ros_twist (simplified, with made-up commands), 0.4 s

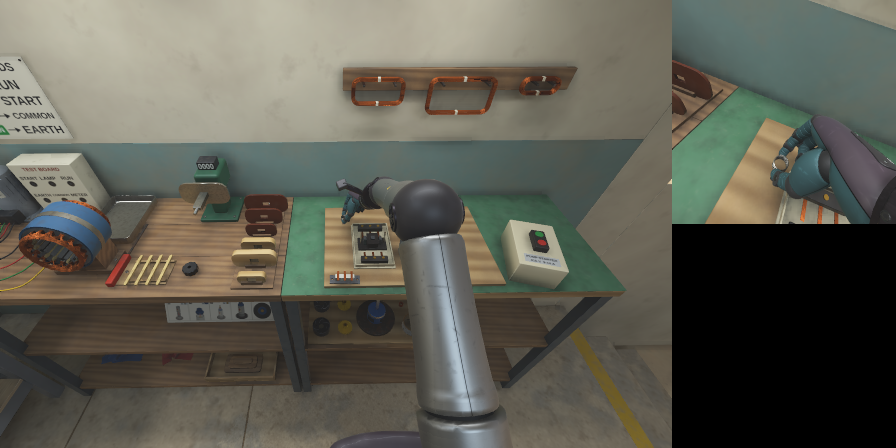R 753 171 69, -4 38 -93, 100 7 -1, 9, tips 15 30 124, 15 63 125, 7 44 66, -10 42 58, -21 41 53. Camera 26 159 730, 72 4 -69, 6 -100 0

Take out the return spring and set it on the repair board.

twist: {linear: {x: 0.012, y: 0.017, z: -0.017}, angular: {x: 0.02, y: 0.00, z: -0.01}}
gripper: {position: 0.000}
thumb: {thumb_x: 0.001, thumb_y: -0.007, thumb_z: 0.004}
index: {index_x: -0.001, index_y: 0.006, index_z: 0.001}
middle: {middle_x: 0.000, middle_y: 0.000, middle_z: -0.005}
ring: {ring_x: 0.002, ring_y: 0.001, ring_z: -0.003}
little: {little_x: -0.001, little_y: 0.001, little_z: -0.003}
